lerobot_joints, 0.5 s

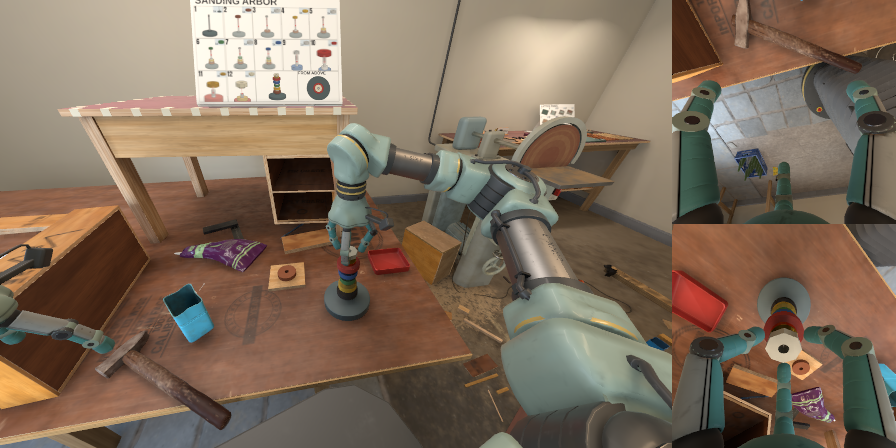R joints 101 47 -84 105 -124 127 112, 472 -243 949, 0 0 -100, 12 99 0, 52, tips 0 -33 146, 29 17 147, -29 17 147. L joints 110 56 -85 118 -117 130 -71, 398 269 986, 0 0 -100, 0 -100 0, 142, tips 0 82 147, 71 -41 147, -71 -41 147. Torso joints 245. Base. Head -25 33. Camera 106 -38 1300, 76 -35 -55, -42 -91 0
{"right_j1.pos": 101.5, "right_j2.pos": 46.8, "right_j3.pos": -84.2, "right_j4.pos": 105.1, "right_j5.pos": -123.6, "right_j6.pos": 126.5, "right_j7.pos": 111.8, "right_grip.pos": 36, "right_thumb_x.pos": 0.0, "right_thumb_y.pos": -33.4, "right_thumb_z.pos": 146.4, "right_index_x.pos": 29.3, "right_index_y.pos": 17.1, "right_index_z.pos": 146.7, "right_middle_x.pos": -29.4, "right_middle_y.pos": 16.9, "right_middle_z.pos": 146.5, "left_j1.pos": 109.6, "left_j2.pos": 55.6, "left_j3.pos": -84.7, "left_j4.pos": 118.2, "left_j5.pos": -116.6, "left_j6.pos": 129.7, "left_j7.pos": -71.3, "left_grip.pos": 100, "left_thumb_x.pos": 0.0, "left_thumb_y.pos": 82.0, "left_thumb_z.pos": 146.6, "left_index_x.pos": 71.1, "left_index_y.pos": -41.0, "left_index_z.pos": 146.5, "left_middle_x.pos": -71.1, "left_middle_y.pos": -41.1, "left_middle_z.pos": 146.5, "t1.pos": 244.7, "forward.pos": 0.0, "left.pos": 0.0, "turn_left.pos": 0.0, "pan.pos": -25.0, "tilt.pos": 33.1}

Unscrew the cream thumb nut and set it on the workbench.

{"right_j1.pos": 102.1, "right_j2.pos": 46.9, "right_j3.pos": -85.3, "right_j4.pos": 105.2, "right_j5.pos": -122.6, "right_j6.pos": 125.2, "right_j7.pos": 105.1, "right_grip.pos": 14, "right_thumb_x.pos": 0.0, "right_thumb_y.pos": -18.4, "right_thumb_z.pos": 142.5, "right_index_x.pos": 11.7, "right_index_y.pos": 7.0, "right_index_z.pos": 141.4, "right_middle_x.pos": -12.4, "right_middle_y.pos": 6.7, "right_middle_z.pos": 141.1, "left_j1.pos": 109.6, "left_j2.pos": 55.6, "left_j3.pos": -84.7, "left_j4.pos": 118.2, "left_j5.pos": -116.6, "left_j6.pos": 129.7, "left_j7.pos": -71.3, "left_grip.pos": 100, "left_thumb_x.pos": 0.0, "left_thumb_y.pos": 82.0, "left_thumb_z.pos": 146.6, "left_index_x.pos": 71.1, "left_index_y.pos": -41.0, "left_index_z.pos": 146.5, "left_middle_x.pos": -71.1, "left_middle_y.pos": -41.1, "left_middle_z.pos": 146.5, "t1.pos": 244.7, "forward.pos": 0.0, "left.pos": 0.0, "turn_left.pos": 0.0, "pan.pos": -25.0, "tilt.pos": 33.1}
